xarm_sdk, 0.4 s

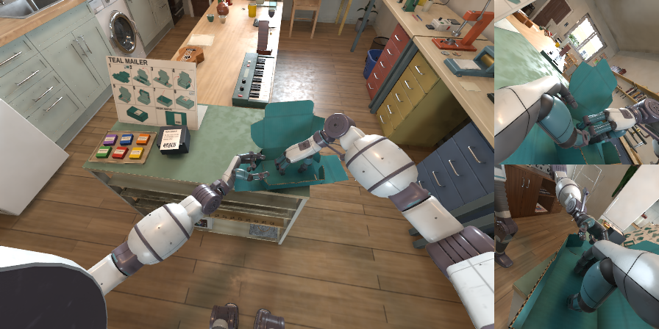R 606 -109 825, -1 6 -100, -22 97 6, 55, tips 21 20 153, 30 95 155, 6 96 155. L 581 12 868, 27 -96 -11, -96 -27 -1, 39, tips 26 -17 153, 24 -98 155, 9 -55 93. Base. Head 8 55. Camera 136 11 1504, 57 8 -82, 14 -99 0
right.set_servo_cartesian([605.8, -109.5, 825.3, 176.7, 0.0, -167.5])
right.set_gripper_position(393)
right.move_thumb(20.9, 20.1, 153.1)
right.move_index(29.9, 95.2, 154.5)
right.move_middle(6.1, 95.8, 154.7)
left.set_servo_cartesian([580.6, 12.4, 868.0, -174.0, -83.9, -80.4])
left.set_gripper_position(276)
left.move_thumb(26.1, -17.1, 153.2)
left.move_index(24.1, -97.5, 154.5)
left.move_middle(8.7, -54.6, 92.6)
base.move(0.0, 0.0, 0.0)
head.move(8.1, 55.1)

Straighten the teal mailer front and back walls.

right.set_servo_cartesian([606.4, -109.5, 818.5, 175.9, -0.2, -167.4])
right.set_gripper_position(389)
right.move_thumb(21.3, 20.7, 153.4)
right.move_index(29.8, 95.0, 154.5)
right.move_middle(6.1, 95.3, 154.4)
left.set_servo_cartesian([580.7, 9.1, 858.6, -181.1, -84.0, -73.5])
left.set_gripper_position(213)
left.move_thumb(21.6, -26.5, 152.7)
left.move_index(22.3, -88.8, 154.1)
left.move_middle(8.7, -54.7, 91.2)
head.move(8.0, 54.9)
